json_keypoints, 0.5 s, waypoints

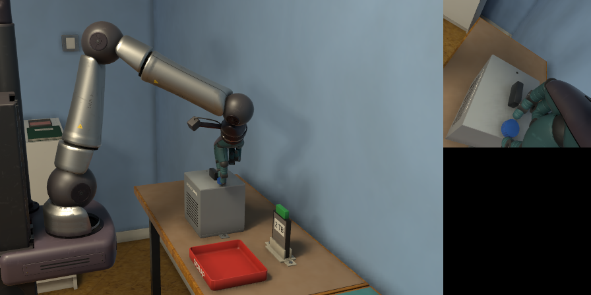R 447 -4 1006, 0 -1 -100, 19 98 -1, 17, tips 16 25 124, 15 69 125, 7 45 63, -10 43 56, -22 42 51. Camera -39 -1246 1493, 35 89 -29, 93 -36 1
{"arm": {"points": [446.9, -2.9, 1126.3, 443.1, -21.8, 1006.5, 450.2, 14.1, 1006.2], "thumb": [15.7, 25.1, 124.3], "index": [15.3, 68.8, 125.2], "middle": [6.9, 44.8, 63.1], "ring": [-9.7, 42.6, 56.0], "little": [-21.9, 41.6, 51.0]}}

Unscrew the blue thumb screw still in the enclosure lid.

{"arm": {"points": [444.9, -5.1, 1127.7, 426.7, -11.2, 1007.8, 462.1, 2.0, 1007.7], "thumb": [15.7, 23.7, 124.3], "index": [15.4, 69.1, 125.2], "middle": [5.7, 43.9, 72.8], "ring": [-9.6, 40.3, 62.8], "little": [-20.4, 37.7, 57.8]}}
